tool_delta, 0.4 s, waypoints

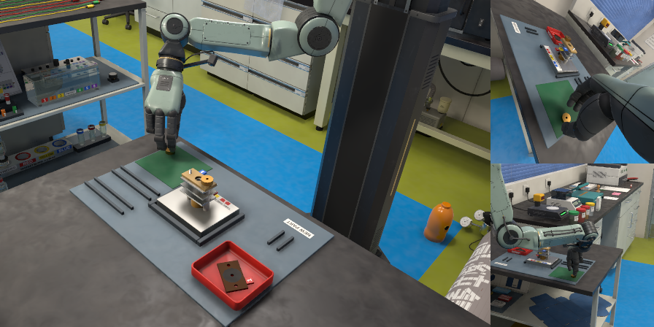R -139 590 968, 0 100 0, -14 0 -99, 36, tips 19 29 149, 30 84 150, 8 84 150, -13 48 79. Base. Camera 641, 4 56 83, 100 -8 0

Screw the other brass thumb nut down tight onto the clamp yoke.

R500500508500500500499t500501500m500499500r500500500 B500500500
